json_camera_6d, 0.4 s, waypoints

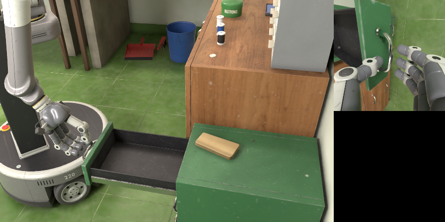R -296 111 1217, 62 72 33, -74 39 54, 27, tips 0 -26 176, 30 24 178, 0 24 178, -30 24 178. Camera 859, -5 -81 -59
{"arm": {"position": [-0.296, 0.111, 1.217], "rotation": [-0.260, 0.580, -0.772, -0.744, 0.390, 0.543], "gripper": 0.027, "thumb": [0.000, -0.026, 0.176], "index": [0.030, 0.024, 0.178], "middle": [0.000, 0.024, 0.178], "ring": [-0.030, 0.024, 0.178]}}

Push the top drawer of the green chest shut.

{"arm": {"position": [-0.245, 0.118, 1.205], "rotation": [-0.257, 0.583, -0.771, -0.736, 0.399, 0.547], "gripper": 0.027, "thumb": [0.000, -0.026, 0.176], "index": [0.030, 0.024, 0.178], "middle": [0.000, 0.024, 0.178], "ring": [-0.030, 0.024, 0.178]}}
